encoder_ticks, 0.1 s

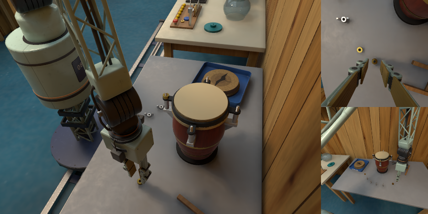R joints 46 52 115 1 13 66, 504 -498 746, 0 1 -100, 92 -40 0, 40. Torso joints 143. Base. Camera 678 -871 1470, -13 68 -72, 99 13 -7
2577,2643,3355,2059,2198,2798,40,143,0,0,2048

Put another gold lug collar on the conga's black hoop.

2576,2644,3357,2056,2193,2802,40,143,0,0,2048
